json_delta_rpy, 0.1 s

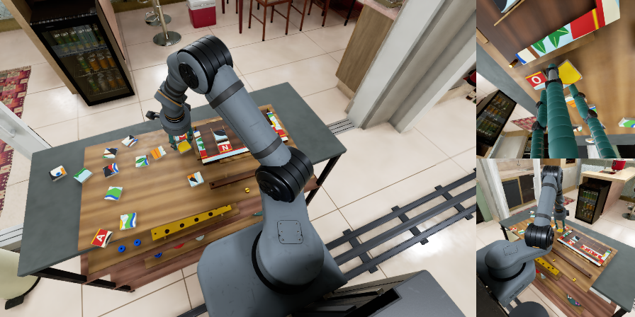R 633 132 53, 27 5 -96, -95 -18 -27, 58. Base. Camera 6 142 766, 52 -22 -82, -39 -92 0

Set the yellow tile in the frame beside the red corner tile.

{"arm": {"position": {"x": 0.0, "y": -17.0, "z": 9.1}, "rotation": {"roll": -0.1, "pitch": -0.3, "yaw": 3.6}, "grip": 0.40}}
